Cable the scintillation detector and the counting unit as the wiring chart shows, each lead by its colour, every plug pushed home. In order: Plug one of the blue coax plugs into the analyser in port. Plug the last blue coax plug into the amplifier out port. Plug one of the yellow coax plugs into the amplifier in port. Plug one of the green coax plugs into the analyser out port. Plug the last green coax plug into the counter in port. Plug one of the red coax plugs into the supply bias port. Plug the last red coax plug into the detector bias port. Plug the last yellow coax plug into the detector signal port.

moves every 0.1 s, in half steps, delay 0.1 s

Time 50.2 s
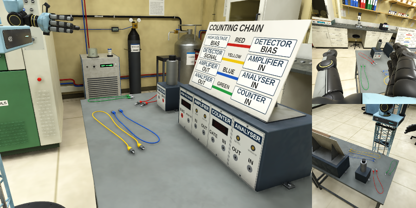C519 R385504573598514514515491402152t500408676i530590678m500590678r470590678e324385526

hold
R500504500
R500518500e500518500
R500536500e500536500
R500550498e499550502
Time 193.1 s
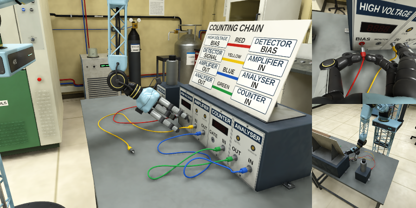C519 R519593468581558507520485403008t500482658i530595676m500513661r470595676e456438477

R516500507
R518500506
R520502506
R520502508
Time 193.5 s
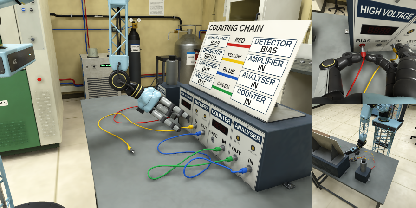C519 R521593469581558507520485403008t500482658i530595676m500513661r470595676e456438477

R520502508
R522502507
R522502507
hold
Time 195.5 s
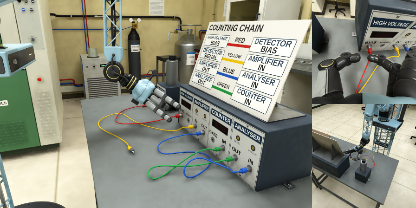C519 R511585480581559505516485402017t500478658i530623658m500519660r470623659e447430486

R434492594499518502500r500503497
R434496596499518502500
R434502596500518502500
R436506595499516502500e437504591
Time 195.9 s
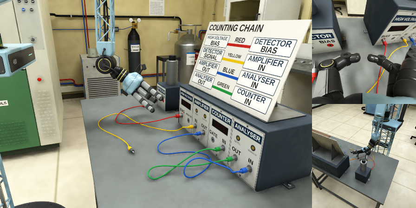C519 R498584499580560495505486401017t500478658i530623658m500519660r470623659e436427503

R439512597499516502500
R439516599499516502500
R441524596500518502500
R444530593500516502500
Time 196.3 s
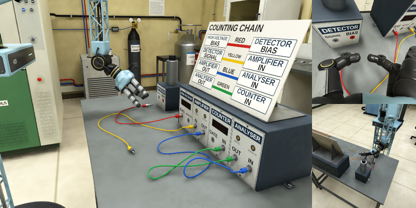C519 R486587518578561486493486401017t500478658i530623658m500519660r470623659e425430520

R452536585499512502500
R463538570498508500500
R480538548
R494534526
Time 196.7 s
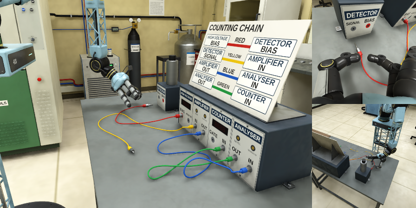C519 R478594532576561480487485402017t500478658i530623658m500519660r470623659e420436528

R503522512
R503514503
hold
hold
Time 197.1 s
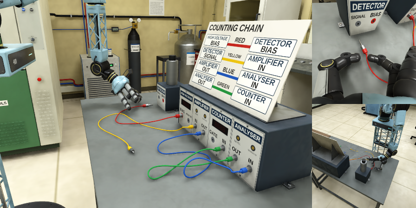C519 R478598534576561480487485402017t500478658i530623658m500519660r470623659e421441532

hold
Rt500498500m500502500
R503500497500498500500t500497500m500503500
R507502494500494500500
R511504493500490500500
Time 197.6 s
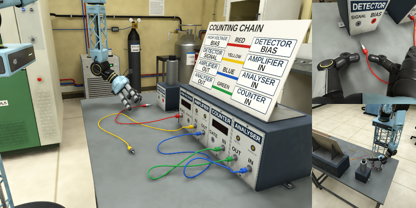C519 R479598534577561482489485402022t500476658i530623658m500522660r470623659e421441531

R511506493502486501500
R509504494500484502500
R509504494500484500500
R507504496500484500500
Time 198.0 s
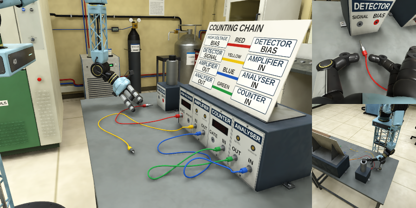C519 R481599533578562490499485401023t500476658i530623658m500522660r470623659e424442530

R507506496500482500500
R507506494502482500500
R505506495502484500500
R505508495500486500500
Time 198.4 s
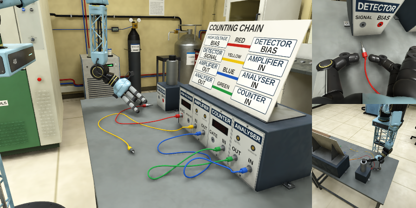C519 R482601532579562499511485402023t500476658i530623658m500522660r470623659e427442527

R505508497500486500500
R507508496
R505508497
R503508497e501508504
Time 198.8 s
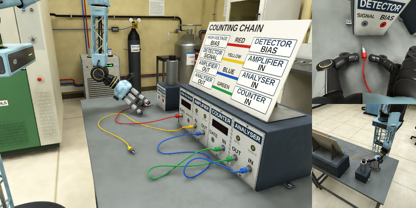C519 R484602532578562504517485403023t500476658i530623658m500522660r470623659e429444526

R501508498
R501506498
R501506498
R500500500
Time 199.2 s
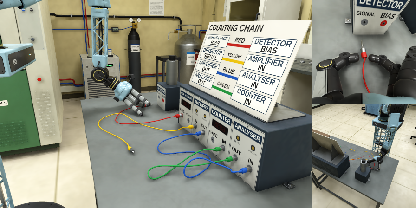C519 R484603531579562504517485402023t500476658i530623658m500522660r470623659e429445527

hold
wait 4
Rt500503500m500498500r500502498
Rt500506500m500495500
hold
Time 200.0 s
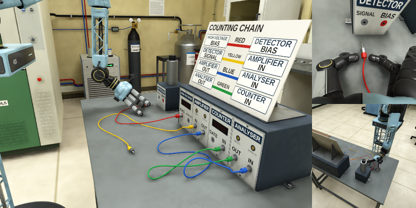C519 R484603531578562504517485402021t500477657i530623658m500521660r470622659e429445527

Rm500495500
Rt500503500m500495500
Rt500503500m500495500
Rt500503500m500495500
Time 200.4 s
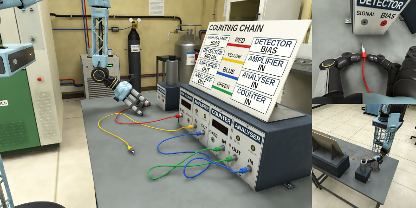C519 R484603531578562504517485403010t500482658i530623658m500515660r470622660e429445527

Rt500500499i500501499m500498499
Rt500502498i500499501m500494497r500500499
Rt500505496i500495504m500491494r500496503
R500498500t500506496i500491507m500490494r500493506
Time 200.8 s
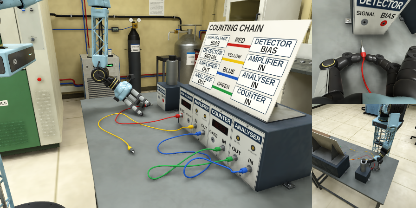C519 R484603531578562504517485403009t500482658i530622659m500513660r470620661e429445527

R500492500t500508496i500492506m500489494r500492506
R500486500i500492506r500493505
R502476500i500492505r500494504
R502468500i500492505r500493504
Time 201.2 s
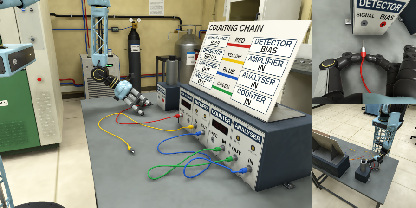C519 R484602531578562504517485403008t500482658i530613666m500513660r470612667e428444527

R500462500i500492505r500493504
R500462498i500492505r500493504
R500472498r500493504
R500482500
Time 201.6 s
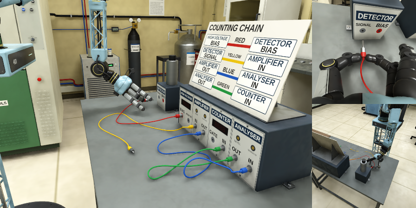C519 R484594531578562504517485403008t500482658i530602674m500513660r470603672e426435523

hold
Rr500497501
hold
Rr500497501
R501498498500498500500r500497501
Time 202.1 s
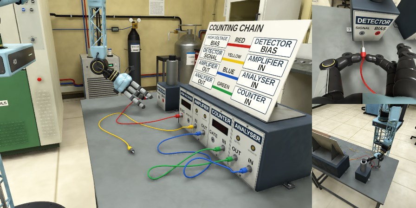C519 R484593531578562504517485403008t500482658i530600675m500513660r470598675e425435523

R503490487
R506484472500496500500
R509486451501490498500
R513496435501484496500
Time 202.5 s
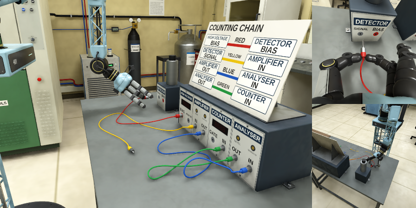C519 R484591529578562505518485403008t500482658i530599675m500513660r470595676e426433521

R519508432501482496500
R523514441501484498500e547524464
R524514463503490497500
R523510482501494498500
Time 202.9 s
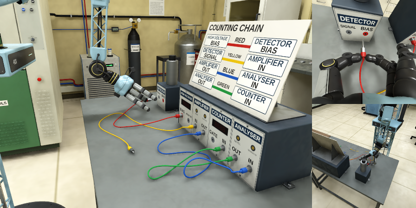C519 R488592517579560514529485405008t500482658i530599675m500513660r470595676e435435513

R516506496
R510500500
hold
hold
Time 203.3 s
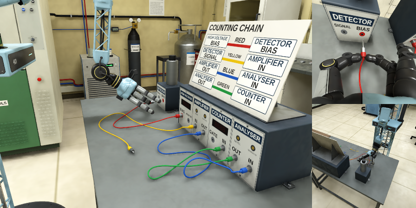C519 R491593515579559517531485406008t500482658i530599675m500513660r470595676e438437511

hold
R500500502
R503500503
R505500505
R508500506
R510498506
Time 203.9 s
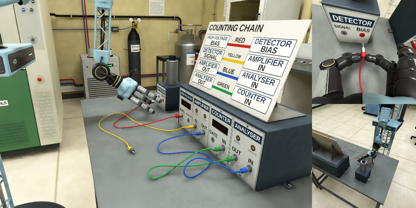C519 R492593515579559517531485406008t500482658i530599675m500513660r470595676e438437511

R509498504
R509500504
R507500504
R507500504
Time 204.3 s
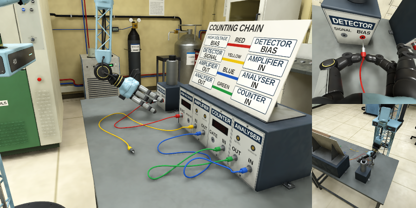C519 R494593516579559517531485406008t500482658i530599675m500513660r470595676e438437511

R509498504
R509500504
R509500504
R507500504
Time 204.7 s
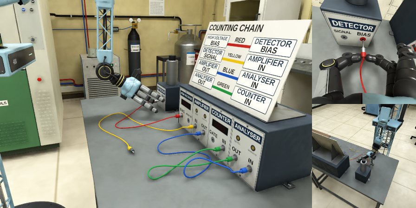C519 R496593517579559517531485406008t500482658i530599675m500513660r470595676e438437511

R507498503
R504500501
R504500501
R505500503
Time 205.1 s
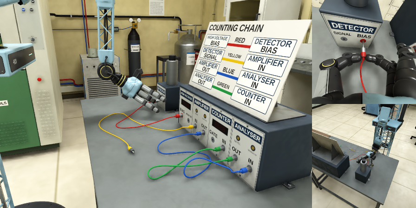C519 R497593518579559517531485406008t500482658i530599675m500513660r470595676e438437510

R505498503
R507498503m500490495
R507500503
R507500503
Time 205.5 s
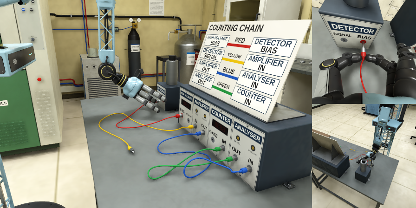C519 R498593518579559517531485406008t500482658i530599675m500513660r470595676e438437510

R504500501
R504498501
hold
hold
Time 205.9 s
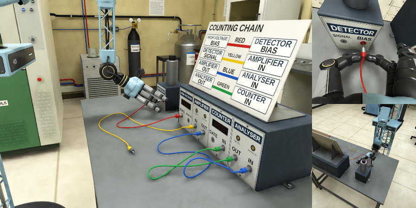C519 R499593519579559517531485406008t500482658i530599675m500513660r470595676e439437510

hold
R502502501t500512493i500501499m500483491r500502499
R507502503t500514491m500479488r500501500
R509502502t500515491i500500499m500478487
R511500504i500498501r500499500
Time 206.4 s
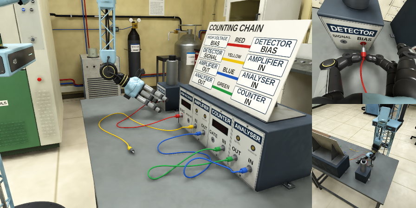C519 R500593519579559517531485406008t500482658i530600674m500513660r470596676e439437510

R511500504i500496502
R514500505i500496502r500499500
R513500503
R515500505
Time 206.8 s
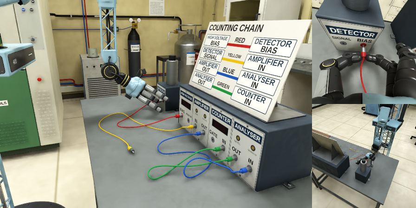C519 R501593519579559517531485406008t500483658i530597676m500514660r470595676e439437510

R518500506e499500502
R520500506500500500500e499502502
R520500508e500502500
R518500506e502502500
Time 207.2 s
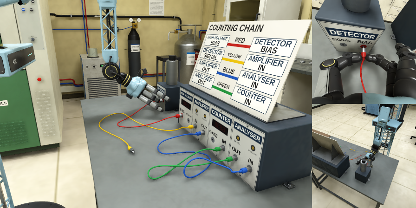C519 R502593520579559517531485406008t500483658i530596676m500514660r470595676e439437510

R520500506e502502500
R518500506
R515500505
hold
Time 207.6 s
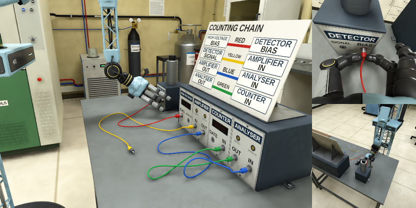C519 R504593521579559517531485406008t500483658i530595676m500514660r470595676e439437510

hold
R509502502t500510494m500483491
R502502500t500503499m500495498
R500502500t500499500m500500501
R498502499m500501500
R496498499t500499500
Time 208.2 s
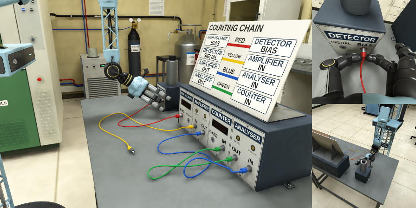C519 R504593521579559517531485406008t500482658i530595676m500514660r470595676e439437510

R495494495t500498500m500502500
R487482487t500496500m500504500
R479472470500502500500t500497500i500514492m500504500r500514493
R473468447500510500500i500519489r500520489
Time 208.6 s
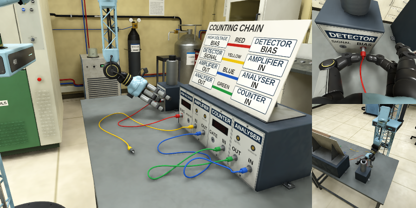C519 R503591520579559517531485406012t500480658i530595676m500516660r470595676e438435509

R470470427500520500500i500519488
R473478420500532500500i500515489r500515489e483476498
R476484424500538502500i500511492r500512491e480482509
R480492431499542502500i500507494r500509493e481488515
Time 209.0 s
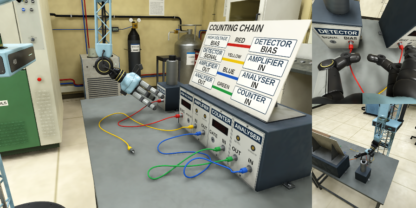C519 R497585506580559507519486403017t500479658i530617663m500519660r470615664e436429506

R480494435498542500500i500504497e485494514
R483498436498542500500r500501499e487498513
R483498436498542500500
R483500436499542502500
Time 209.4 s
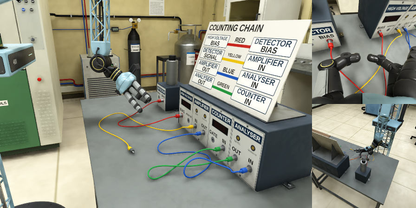C519 R492584492578560485491486401017t500478658i530625657m500519660r470624658e433427508

R485500436500542502500
R485502436500542502500
R485502436498544500500
R483506436499544502500
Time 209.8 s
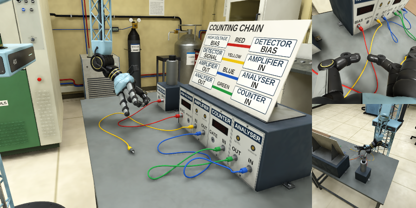C519 R488584476569561461460486409017t500478658i530625657m500519660r470624657e433427508

R485506436499542502500
R487508435500542502500
R485510436500542502500
R485510436500542502500
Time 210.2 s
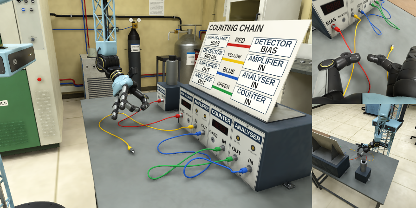C519 R485586463554562443436486425017t500478658i530625657m500519660r470624657e436428505

R487510435500542502500
R487512435500542502500
R487516435500542502500
R484520432500540502500
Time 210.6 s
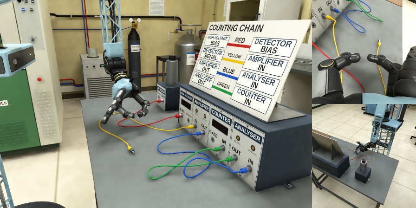C519 R481588449534563430417486446017t500478658i530625657m500519660r470624657e442431498

R485522428500538502500
R486528425500532502500
R489534427500526500500
R492534442500516500500
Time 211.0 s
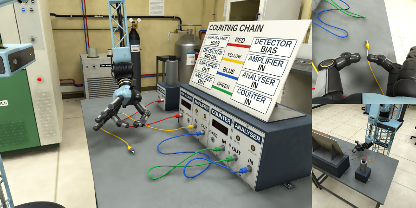C519 R478592436517563424407485466017t500478658i530625657m500519660r470624657e448435491

R495530460
R497520480
R500512490
hold
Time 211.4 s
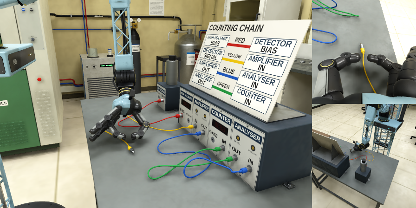C519 R477598427512563423405485473017t500478658i530625657m500519660r470624657e453441488

hold
hold
Rt500499500m500502500
R501500496t500498500m500503500
R503502493500498500500
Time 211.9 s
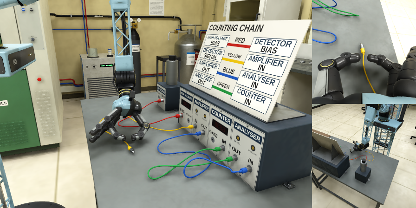C519 R477599427512563423405485473018t500478658i530625657m500520660r470624657e454441488

R504504489500496500500
R504504489500494500500
R504504489500494500500
R504504491500494500500
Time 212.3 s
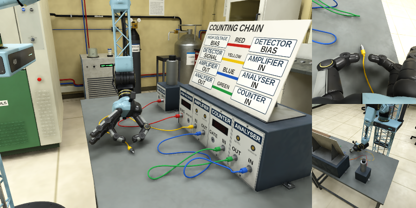C519 R477600425514563424406485471022t500477658i530625657m500521661r470624657e454442488

R504506491500494500500
R502506491500492500500
R500506492500492500500
R501508494500494500500
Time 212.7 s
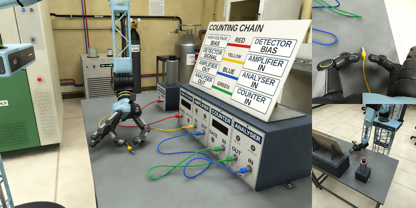C519 R478601423518563424407485466022t500477658i530625657m500522661r470624657e454443489

R503510493
R501510494
R501508496
R499506496
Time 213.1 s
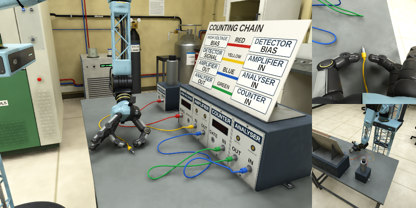C519 R478603422519563425408485464022t500477658i530625657m500522661r470624657e455445489

R500506498
R499506496
R500506498
R500500500
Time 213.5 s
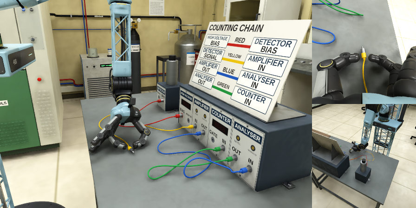C519 R478604421519563425408485464021t500477657i530625657m500522661r470624657e455446489

hold
Rt500499501
hold
hold
hold
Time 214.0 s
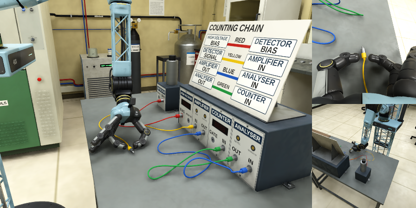C519 R478604421519563425408485464022t500476658i530625657m500522661r470624657e455446489

R500500500t500503500m500497499
Rt500505500m500494500
Rt500505500
Rt500504500m500495500
Rt500503500m500494500
Rt500503500m500495500
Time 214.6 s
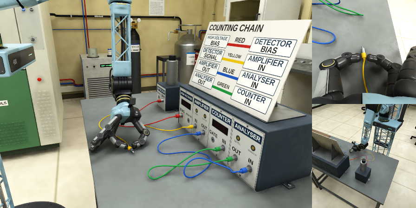C519 R478604421519563425408485464010t500481658i530625657m500515660r470624657e455446489

Rt500504500m500495500
Rt500500499m500499499
Rt500502498i500499501m500495497r500499501
Rt500504496i500495504m500491494r500494505
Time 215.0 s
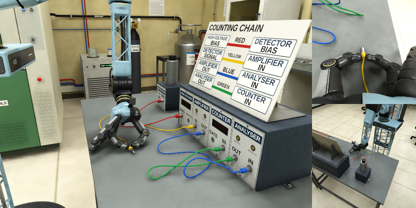C519 R478604421519563425408485464006t500483659i530625657m500512661r470624657e455446489

Rt500507496i500491507m500488493r500493506
Rr500492506
R500498500t500508496i500492506r500492506
R500492500i500492505r500492506
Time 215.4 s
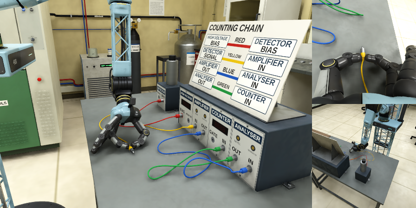C519 R478604421519563425408485464006t500482658i530617663m500511660r470618662e455446489

R500484500i500492505r500492506
R500474500i500492505r500492505
R500464500i500492505r500492505
R500460500i500492505r500492505
